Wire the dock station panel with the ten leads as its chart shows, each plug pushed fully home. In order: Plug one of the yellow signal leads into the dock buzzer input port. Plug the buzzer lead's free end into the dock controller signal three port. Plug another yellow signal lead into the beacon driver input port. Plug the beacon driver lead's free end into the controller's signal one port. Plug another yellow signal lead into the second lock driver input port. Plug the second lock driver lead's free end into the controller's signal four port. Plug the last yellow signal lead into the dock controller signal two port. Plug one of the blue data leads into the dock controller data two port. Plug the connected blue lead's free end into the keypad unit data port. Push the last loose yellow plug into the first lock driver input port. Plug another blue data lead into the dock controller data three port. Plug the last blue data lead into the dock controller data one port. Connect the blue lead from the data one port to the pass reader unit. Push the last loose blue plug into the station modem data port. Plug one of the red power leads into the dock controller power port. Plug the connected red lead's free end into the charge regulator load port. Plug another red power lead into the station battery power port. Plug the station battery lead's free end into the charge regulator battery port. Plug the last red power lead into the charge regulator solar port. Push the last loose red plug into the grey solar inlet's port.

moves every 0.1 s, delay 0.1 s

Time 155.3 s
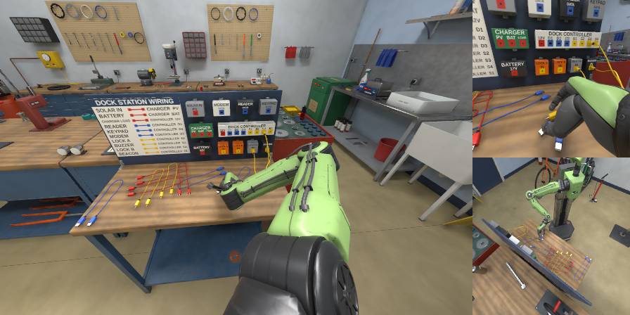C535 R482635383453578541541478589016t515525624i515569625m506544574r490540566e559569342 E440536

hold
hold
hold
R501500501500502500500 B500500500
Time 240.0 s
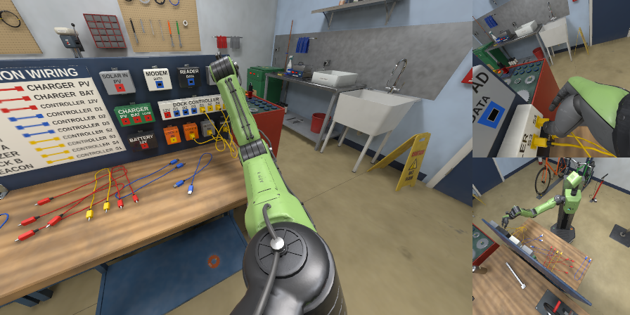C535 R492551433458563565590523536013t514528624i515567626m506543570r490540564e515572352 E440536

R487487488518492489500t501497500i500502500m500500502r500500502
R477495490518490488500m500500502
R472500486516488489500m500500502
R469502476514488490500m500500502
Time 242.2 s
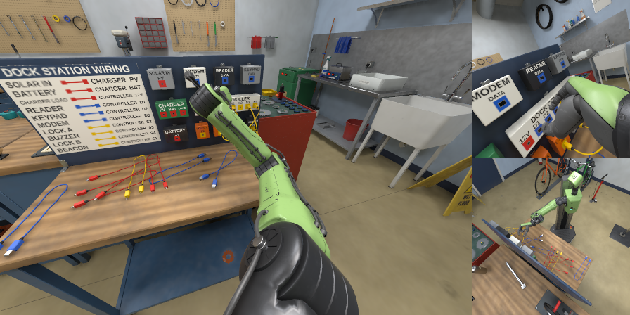C535 R476546412454547575578481560017t515525624i515570626m506544574r490540566e528583349 E440536

R499500500 B496500576
B496500577
R499500499 B496500575
B496500572
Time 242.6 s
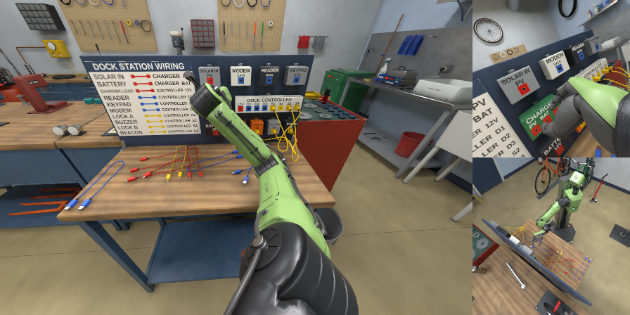C535 R476546412454547575578482560017t515525624i515570626m506544574r490540566e528583349 E440536

B496500566
B496500558
B497500550
R501499500 B498500540
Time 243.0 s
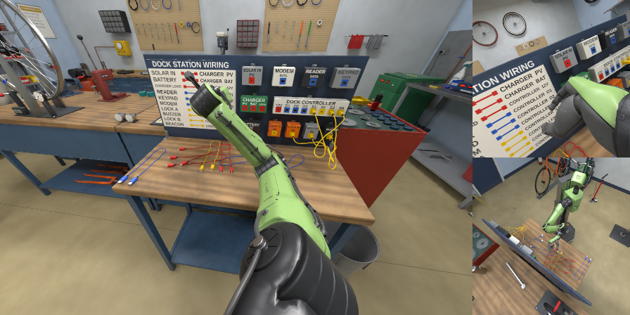C535 R476546412454547575578481560017t515525624i515570626m506544574r490540566e529583349 E440536

B498500529
B499500517
R502499500
hold
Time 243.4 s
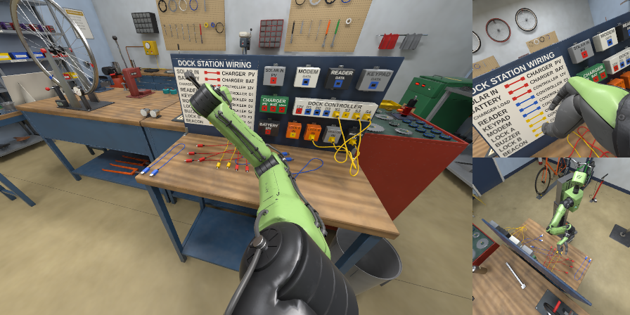C535 R477546412454547575578481559017t515525624i515570626m506544574r490540566e529583349 E440536

hold
hold
hold
R497506507503499499500
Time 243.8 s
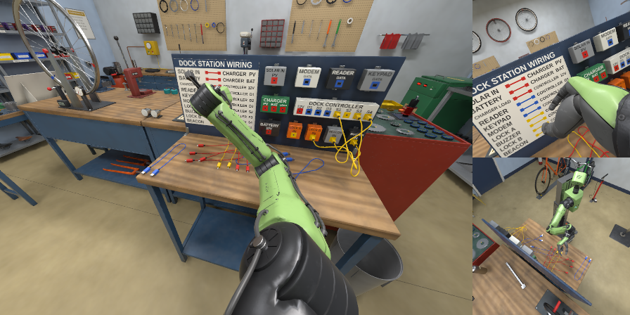C535 R477546412454547576578481559017t515525624i515570626m506544574r490540566e529582349 E440536

R494515516506497498500
R491525524508494497500
R488532528509490497500
R486537526509487497500
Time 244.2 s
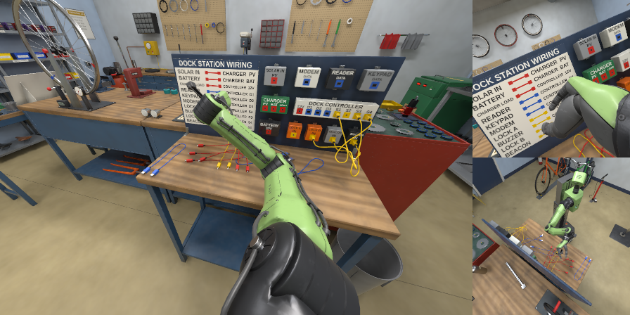C535 R474552419451542577575475561017t515525624i515570626m506544574r490540566e535583348 E440536

R487539521507484497500
R487542516504482496500
R488543512501481496500
R490540509499481496500
